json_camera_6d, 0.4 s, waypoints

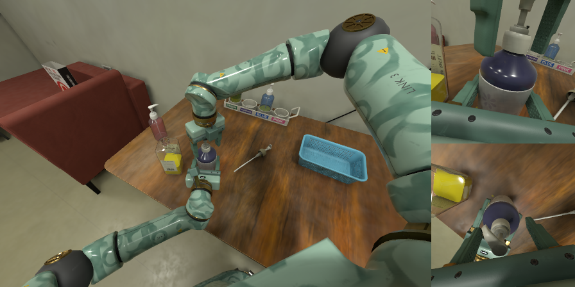R -29 15 539, 0 67 74, 82 -42 38, 78. L -33 58 600, 8 -65 76, 100 7 -4, 71. Base. Head -20 48. Camera 556, 0 -67 -74
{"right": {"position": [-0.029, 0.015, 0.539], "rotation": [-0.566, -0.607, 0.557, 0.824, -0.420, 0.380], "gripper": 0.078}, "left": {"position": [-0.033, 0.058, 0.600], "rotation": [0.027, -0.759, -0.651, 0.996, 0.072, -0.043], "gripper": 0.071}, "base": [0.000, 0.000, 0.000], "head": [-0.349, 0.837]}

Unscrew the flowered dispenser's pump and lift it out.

{"right": {"position": [-0.030, 0.015, 0.539], "rotation": [0.110, -0.735, 0.669, 0.994, 0.076, -0.080], "gripper": 0.078}, "left": {"position": [-0.033, 0.059, 0.599], "rotation": [0.031, -0.757, -0.653, 0.996, 0.078, -0.043], "gripper": 0.066}, "base": [0.000, 0.000, -0.001], "head": [-0.347, 0.837]}
